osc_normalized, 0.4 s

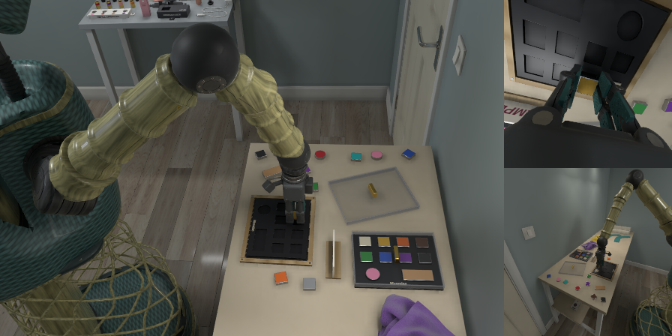R 598 -354 48, 0 0 -100, 59 81 0, 31. Base. Camera 133 -1164 1136, 28 66 -69, 88 -47 -9

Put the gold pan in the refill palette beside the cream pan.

[0.000, 0.003, -0.085, 0.000, 0.000, 0.000, 0.53, 0.000, 0.000, 0.000]
